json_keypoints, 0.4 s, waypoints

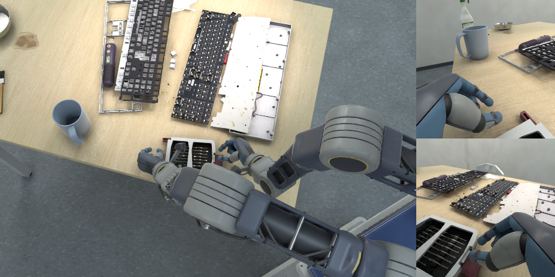R 663 217 45, 40 59 -71, 83 -56 0, 5, tips 13 26 104, 13 51 106, 5 37 62, -9 34 55. L 774 385 30, 54 -39 -75, -59 -81 0, 5, tips 13 -26 105, 13 -52 106, 5 -37 62, -8 -34 55. Camera 337 449 1120, 33 -19 -92, -49 -87 0
{"right": {"points": [615.5, 146.7, 130.2, 652.8, 223.9, 45.4, 673.5, 210.0, 45.4], "thumb": [12.5, 26.5, 104.5], "index": [13.2, 51.3, 105.7], "middle": [5.2, 36.7, 62.0], "ring": [-8.7, 33.8, 55.2]}, "left": {"points": [709.3, 431.6, 119.0, 766.5, 374.2, 29.6, 781.4, 394.9, 29.5], "thumb": [12.7, -26.2, 104.6], "index": [13.0, -52.0, 105.7], "middle": [5.2, -36.7, 62.0], "ring": [-8.4, -33.8, 55.4]}}

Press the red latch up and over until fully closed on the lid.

{"right": {"points": [600.6, 130.8, 104.6, 636.6, 208.5, 19.6, 657.7, 194.7, 19.6], "thumb": [12.5, 26.3, 104.5], "index": [13.1, 51.7, 105.8], "middle": [5.5, 36.6, 61.9], "ring": [-8.6, 33.5, 55.1]}, "left": {"points": [703.6, 420.7, 115.4, 762.4, 365.5, 25.9, 774.1, 381.7, 25.9], "thumb": [12.8, -34.2, 104.7], "index": [14.6, -42.2, 105.0], "middle": [5.1, -36.7, 62.2], "ring": [-8.4, -33.8, 55.5]}}
